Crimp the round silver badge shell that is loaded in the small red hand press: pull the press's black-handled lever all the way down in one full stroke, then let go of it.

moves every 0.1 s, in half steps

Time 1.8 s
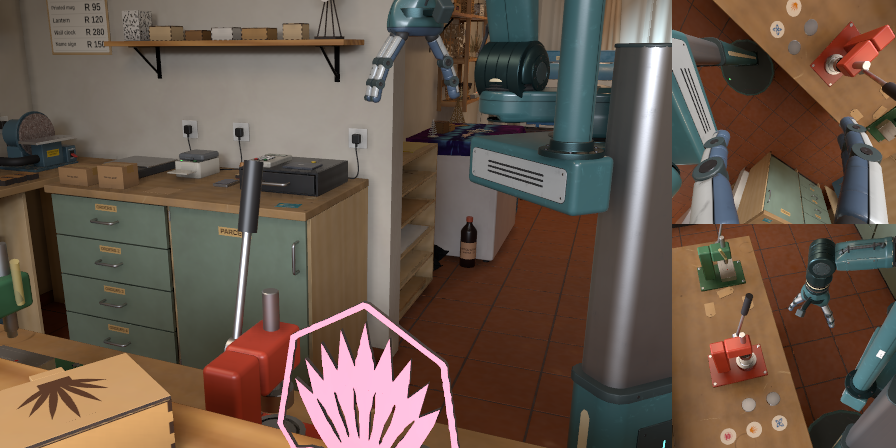C516 R526517474500600500407500463106t500437622i510562623m490562623e567453515

R503500502t500501500i500499500m500499500
R491498499501494503500t500509500i500491500m500491500
R472498491500486507500t500512500i500488500m500488500
R454498482500478512500t500511500i500489500m500489500
R440498478499472516500t500509499i500490499m500490499
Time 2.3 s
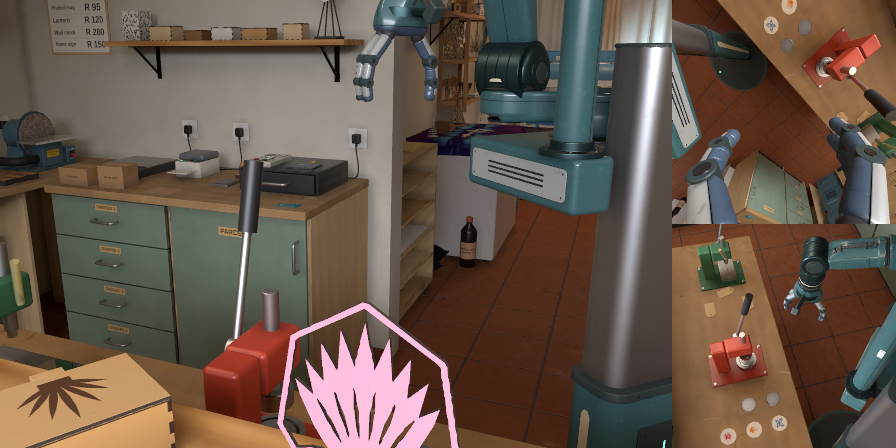C516 R521516472496600500411496454090t500447623i510551624m490551624e565454513

R434498476499470516500t500507499i500490499m500490499
R434500476499470516500t500506500i500489500m500489500
R434502476498470518500t500506500i500488500m500488500
R434504476500468519500t500506500i500488500m500488500
R436508477500468519500t500507500i500490500m500490500
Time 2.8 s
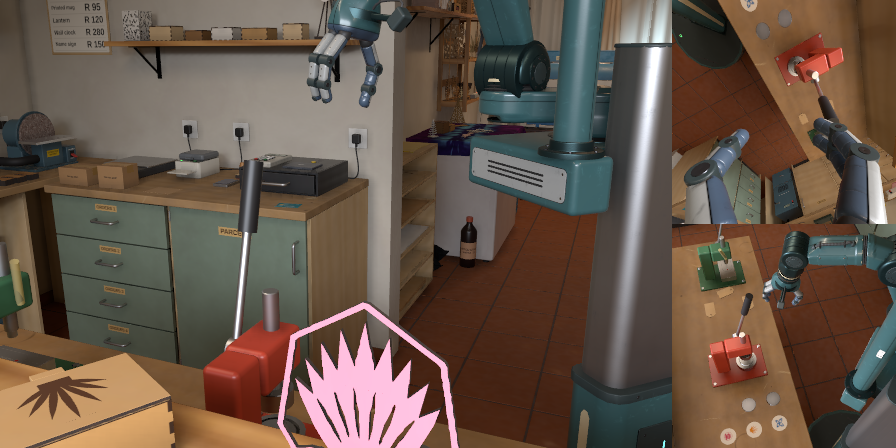C516 R502517465481598497429484431065t500457622i510536623m490536623e556457506

R436512477498468518500t500508500i500495500m500495500
R436516477498468518500t500509500i500497500m500497500
R438522479500470519500t500509500
R445526481499472516500t500502500i500494500m500494500
R457528486498476513500t500512498i500487498m500487498
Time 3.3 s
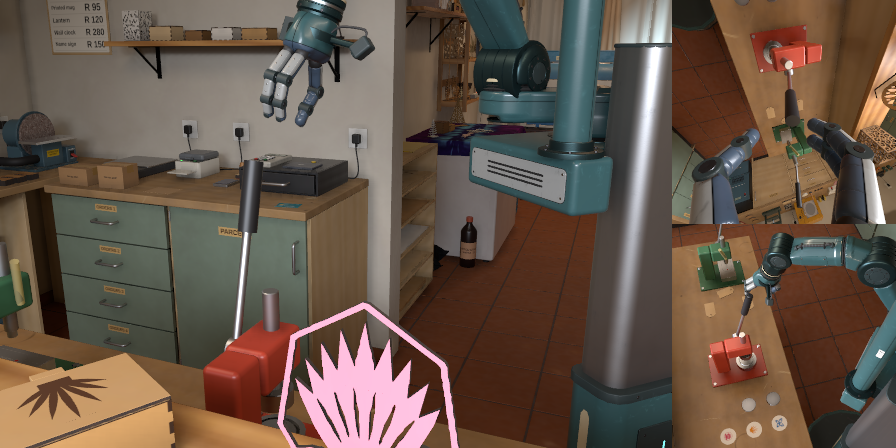C516 R483523458468594488457475413047t500467622i510529623m490529623e548463501

R474520493499484509500t500505499i500497499m500497499
Rt500501500i500503500m500503500
hold
R503498502499500502500
R503500502
